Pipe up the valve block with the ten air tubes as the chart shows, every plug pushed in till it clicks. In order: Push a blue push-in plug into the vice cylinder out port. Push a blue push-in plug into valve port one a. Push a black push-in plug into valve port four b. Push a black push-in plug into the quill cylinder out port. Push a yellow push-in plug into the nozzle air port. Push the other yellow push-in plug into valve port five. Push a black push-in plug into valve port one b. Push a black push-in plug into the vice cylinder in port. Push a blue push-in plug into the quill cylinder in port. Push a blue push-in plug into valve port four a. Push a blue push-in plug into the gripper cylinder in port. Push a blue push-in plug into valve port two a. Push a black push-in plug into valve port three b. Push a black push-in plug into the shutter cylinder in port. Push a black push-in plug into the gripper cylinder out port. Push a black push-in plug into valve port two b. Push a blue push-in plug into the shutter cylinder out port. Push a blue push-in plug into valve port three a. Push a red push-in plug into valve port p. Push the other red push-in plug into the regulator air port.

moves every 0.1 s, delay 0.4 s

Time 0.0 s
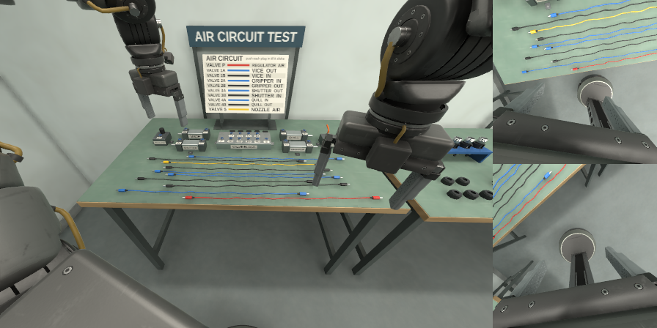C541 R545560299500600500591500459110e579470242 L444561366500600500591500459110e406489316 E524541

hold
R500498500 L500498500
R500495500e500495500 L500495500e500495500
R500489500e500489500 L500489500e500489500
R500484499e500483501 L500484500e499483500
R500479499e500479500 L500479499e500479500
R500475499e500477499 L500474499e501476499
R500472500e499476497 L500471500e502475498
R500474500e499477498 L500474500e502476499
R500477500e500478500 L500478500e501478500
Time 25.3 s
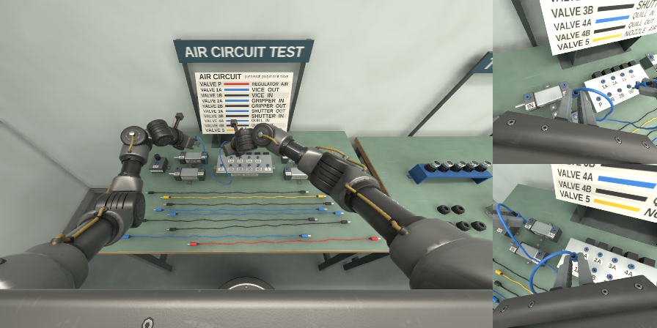C552 R480652391464577553582499557012e558598317 L442650399533577555586500449012e414617301 E500552

B529500501
B516500500
hold
hold
L501492486502500500500
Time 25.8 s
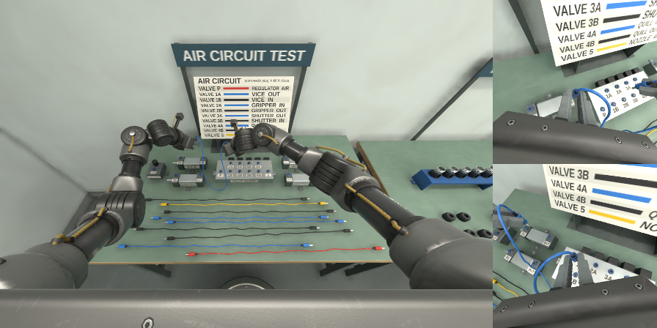C552 R480652391464577553582499557012e558598315 L442650399533577555586500449012e414617299 E500552

hold
hold
hold
hold
hold
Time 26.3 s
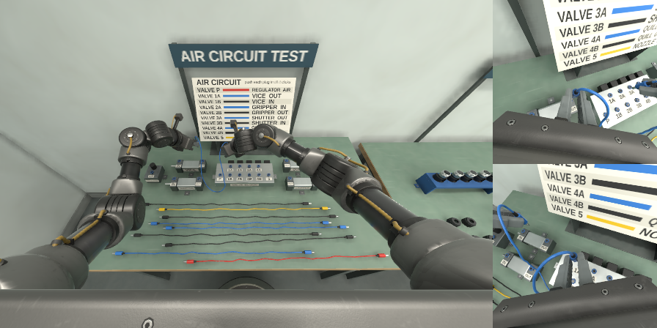C552 R480651389464576553582499557012e560599316 L442649397533577555586500449012e414618298 E500552

hold
hold
R500497496
R501503501 L500503501
R501514504 L500514504
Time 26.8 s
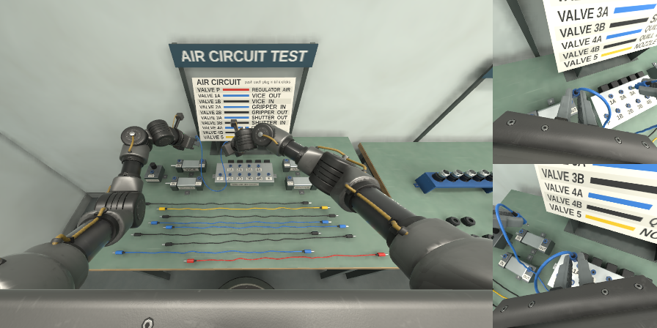C552 R480653390464577553582500557012e558598315 L442651398533577554586500449012e414617298 E500552

R501524502 L500524502
R500536499 L500536499
R500544498 L500543498
R500541499 L500541498
R501532500 L499532499
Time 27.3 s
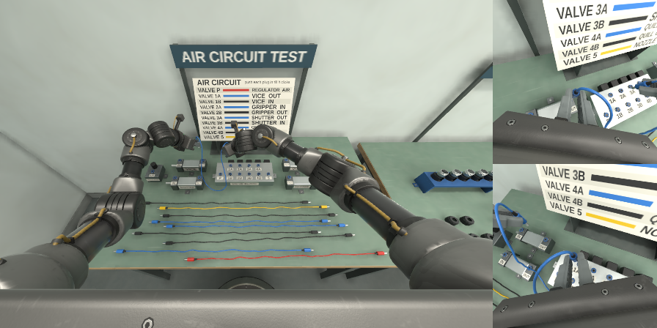C552 R480655391464577553582499557012e558598316 L442653399533577555586500449012e414617300 E500552

R501517501 L500518500
hold
R500500499
L500499499
hold
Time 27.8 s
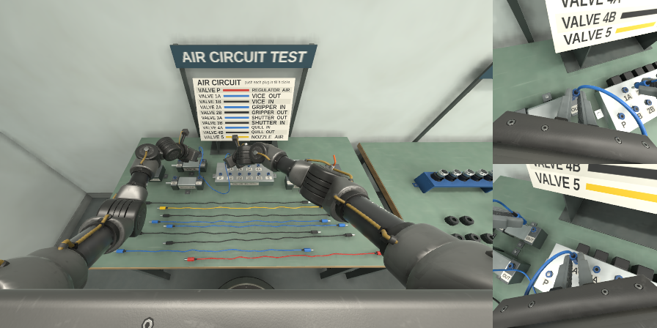C552 R480673391464577553582499557012e552604313 L442671399533577555586500449012e414621297 E500552

R500500500
hold
hold
L501499501
hold
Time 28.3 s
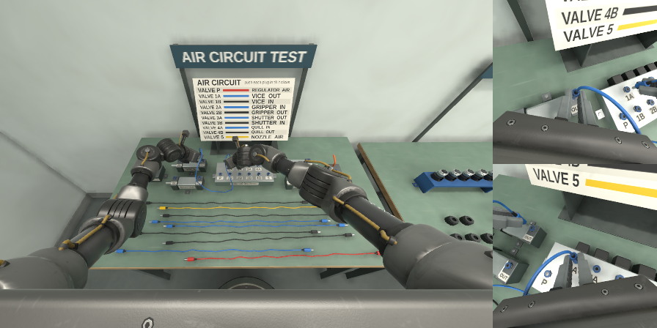C551 R480674391464577553582499557012e551605313 L442672399533577555586500449012e414621297 E500552

hold
L501500500
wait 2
R499504500 L500504499
R498508500 L500508498
R498512499 L500512498
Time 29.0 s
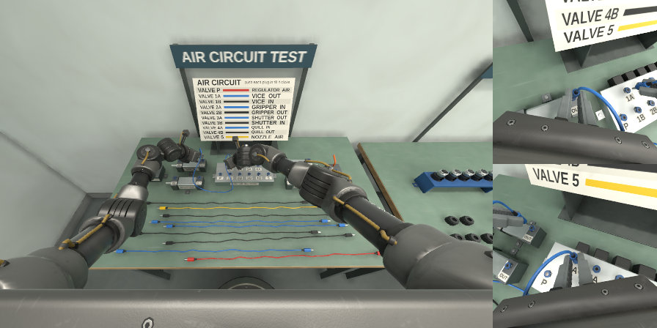C552 R480674391464577553582499557012e551605312 L442672399533577555586500449012e415621297 E500552

R499512500 L499512499
R500508500 L499508500
L500504499
hold
hold
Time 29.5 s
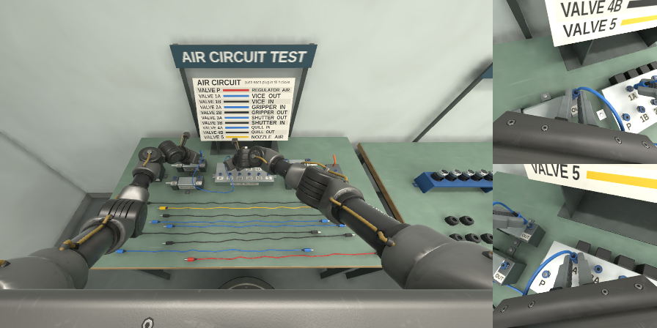C552 R480677391464577553582499557012e549605312 L442675399533577555586500449012e415621297 E500552

R500508500 L500508499
R500513499 L500513499
R500515499 L500516500
R500517500 L500517500
R500516500 L500517500
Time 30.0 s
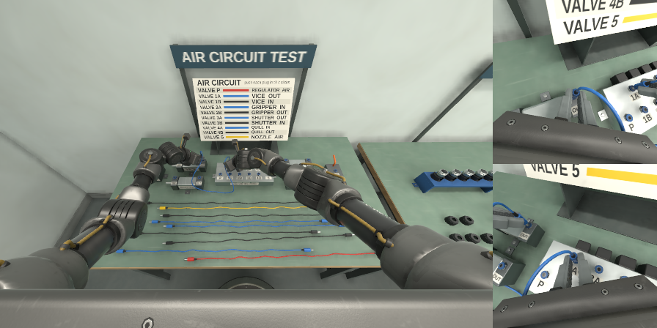C551 R479678392464576554582499557012e548605311 L442676399533576556586500449012e415621297 E500552

hold
hold
R500507500 L500507500
R500502500497500499510 L500502499497500501510
R500501500 L500501499
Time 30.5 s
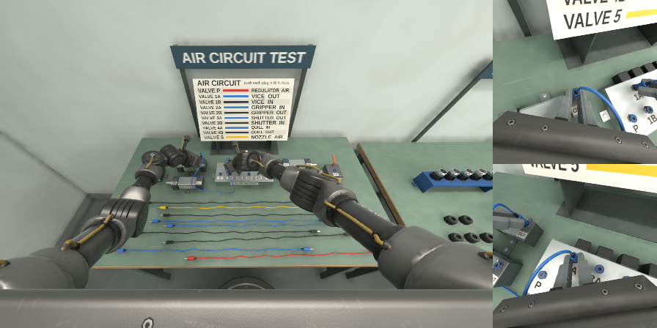C551 R479681393463575555582499557012e544606312 L442679401533575557586501449012e415621299 E500552

hold
hold
R500497498 L500497499
R505487493e523501504 L496487493
R510475486 L492474486
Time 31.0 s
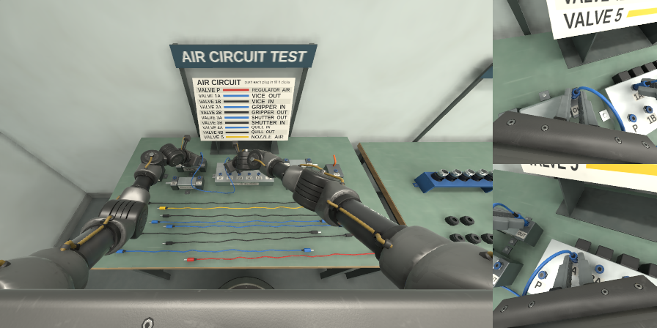C552 R480680391464576553583500556020e547606310 L442679399533577555586500449021e415621296 E500552

R516459478 L487458478
R519448472 L485448472500501499500
R518449475 L484450474
R512460482 L487461481500500500500
R506478492 L492478491
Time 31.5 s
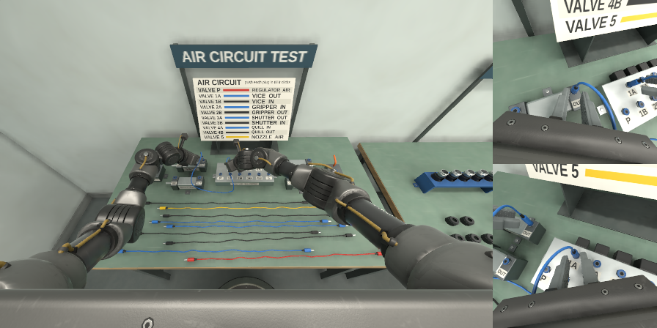C552 R482674387464577553583500556022e554606311 L440672395532577555586500449022e413623293 E500552

R502492498
hold
hold
hold
hold
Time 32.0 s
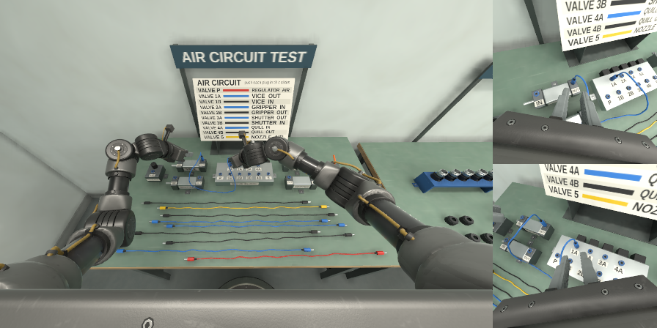C551 R488655379464577553583500557022e571607312 L434653386533577555586500449022e408624290 E500552

hold
B493500500
B481500500
B473500500
B477500500
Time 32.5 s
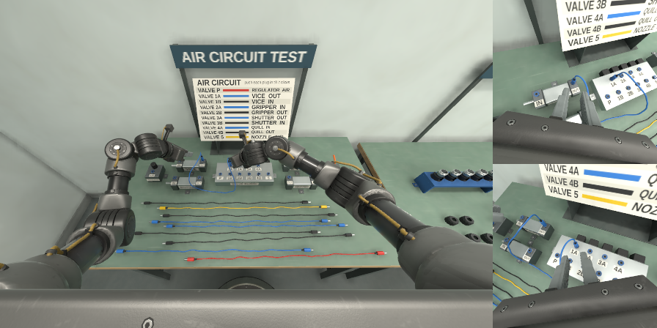C551 R488655379464577553582500557022e571607312 L434653386533577555586500449022e407624290 E500552

hold
hold
hold
hold
hold
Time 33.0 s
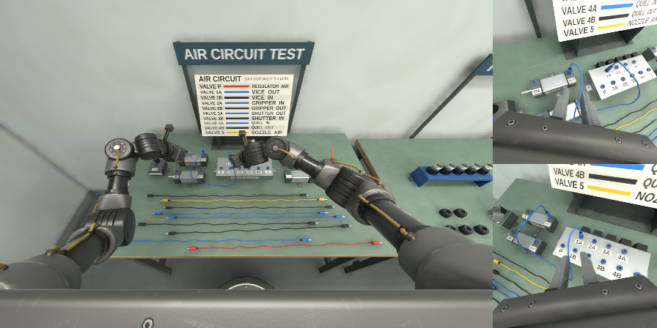C551 R488654380464576554582499557022e571607315 L434652387533576556586500449022e408624294 E500552

hold
hold
hold
hold
hold
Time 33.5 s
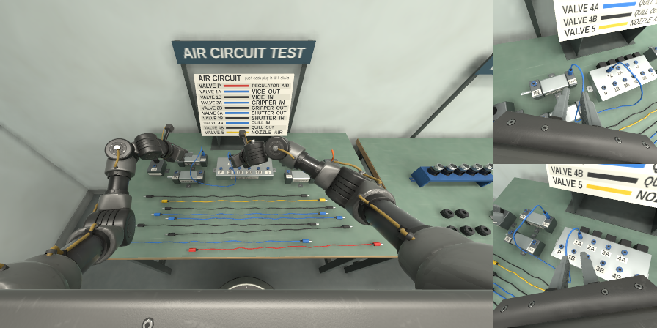C552 R488655378464577553582500557022e571607311 L434653386533577555586500449022e408624290 E500552

hold
hold
Re496511492
Re492519486
Re489523482
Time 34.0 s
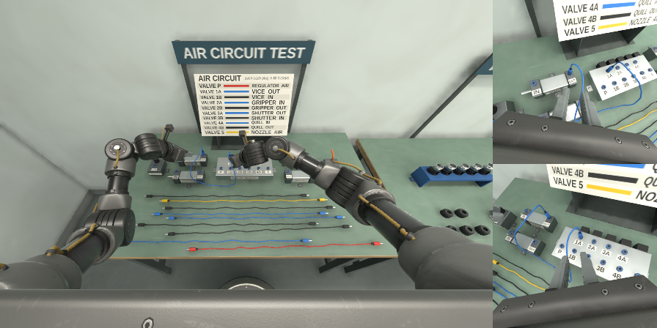C552 R488655378464577553582500557022e571607311 L434654385533577555586500449022e408624289 E500552

Re488521482
R500500499500500500506e487520482 L500500499500500500504
R502499497503500498500e494515486 L498499497501500503500
R507500495507499494500e506509491 L495500494502500506500
R516500491512497487500e522502497 L488501489504501514500
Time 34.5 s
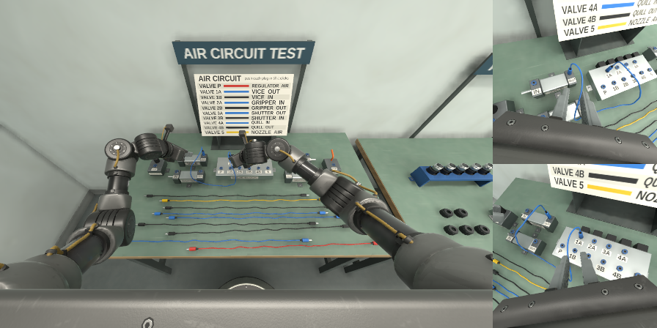C552 R488655378464577553582500557022e568613307 L434653386533577555586500449022e407624290 E500552

R525501485518495480500 L480503482505502522500
R534502480521493473500 L475505476504504528500
R541505475519491469500 L472507473502506532500
R548509474516490466500 L469511472499508534500
R554513474511490464500 L466516472495511535500
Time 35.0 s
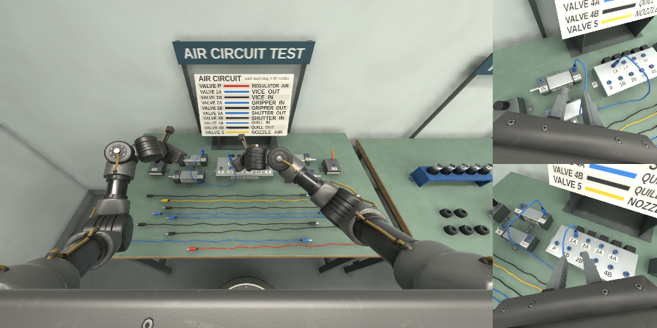C552 R494655375474573563578477558028e573618301 L430654381519579558584518448026e405626285 E500552

R558517475506489462500 L466520473491514536500
R558520476500489461500 L466522474487515535500
R557522479495490462500 L469524477484516533500
R555524481490491463500 L471525479482517532500
R553526485485491463500 L473527481480518531500
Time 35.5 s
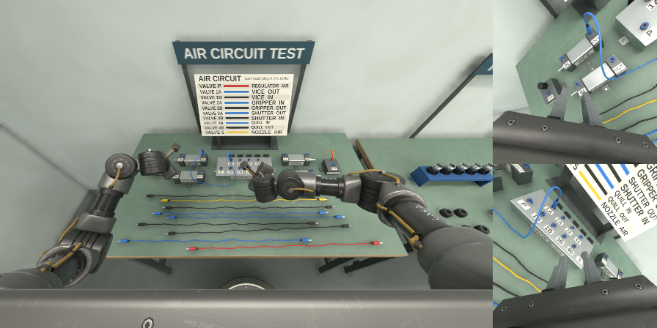C552 R518660362501562578537427557028e591603310 L414660368481581555550556434026e391625277 E500552

R549528487481492464500 L475527483479518529500
R544528490478494465500 L476528485479516527500
R539527493476495467500 L479527486480515524500
R532526495475497469500 L482524488481513522500
R527523497475499472500 L485522490482510519500
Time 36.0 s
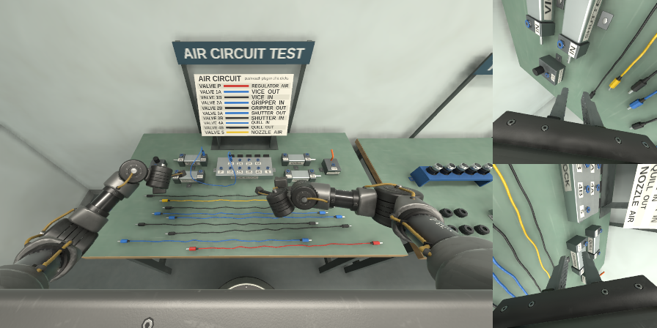C551 R543671354527566570484431571028e599611301 L400672358454578542500548412026e386620279 E500552

R519519498477500477500e469510500 L489518492485508515500
R511513500483501484500e476504504 L493512494490505510500
R505506501490501491500e484501505 L497506496494502506500
R502502500496500496500 L499502498
hold
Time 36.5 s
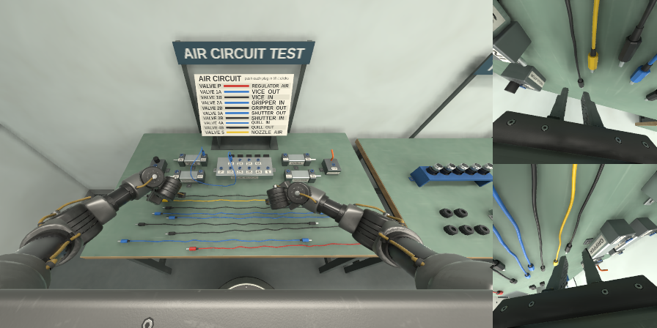C552 R562685351562567542453489588028e587626289 L390685351432567530465507406026e389615289 E500552

L500500500500500500500
hold
hold
hold
hold
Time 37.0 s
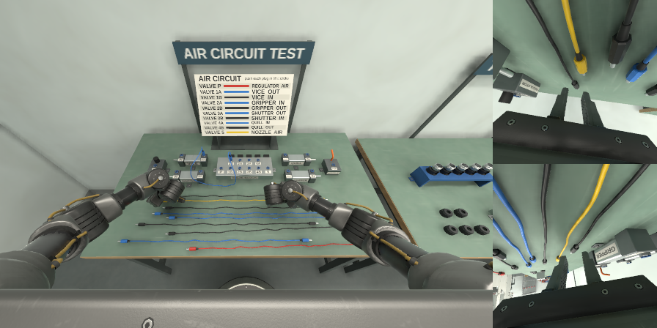C551 R563686351568565535453501588028e583627290 L389687351429564528463500407026e391616290 E500552

L500500498
hold
hold
hold
R509504508501499500500 L490503505500499500500
R517509514501497500500 L480507509
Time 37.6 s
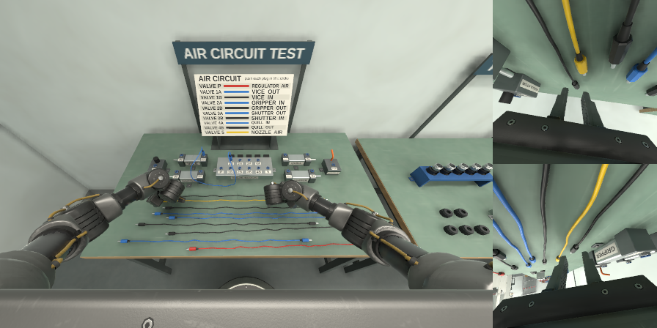C552 R563686351568565535453500588028e583627290 L389687350429564528463500407026e391616290 E500552

R517511513 L481513508500499500500
R509509507500499500500 L490516505
R504505504 L496512501
R501502504 L499505500500500500474
R500504502
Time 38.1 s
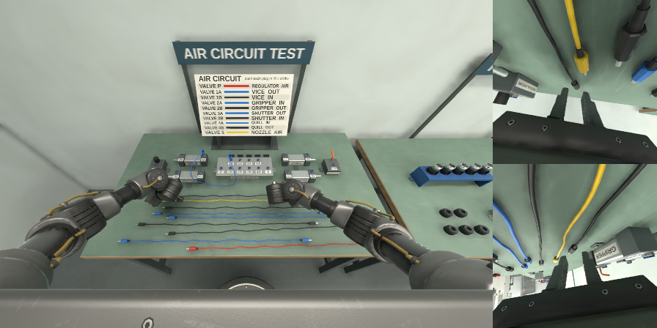C551 R567688354567564537452500588028e585625292 L386688352428564528464500407026e390613292 E500552

R500507501
R500507500
R499504500
R499502500
hold
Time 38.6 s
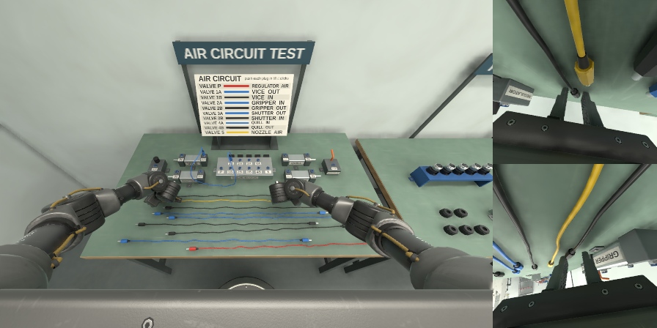C551 R569691356567564538451500587028e585623295 L383693353428564527465500406025e390611294 E500552

hold
R500501500500500500472
hold
hold
hold
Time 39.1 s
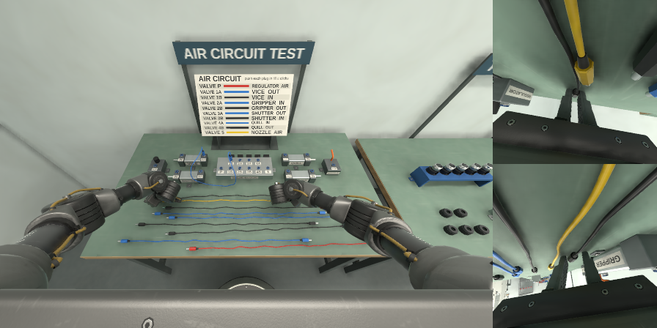C551 R569693357567564538451500587028e584622295 L383693353428564527465500406012e390611295 E500552

hold
hold
R499496501500500501500 L501496500501500500500
R499489502501500502500 L504489501502500499500
R501476509505502505500 L512475504508500496500
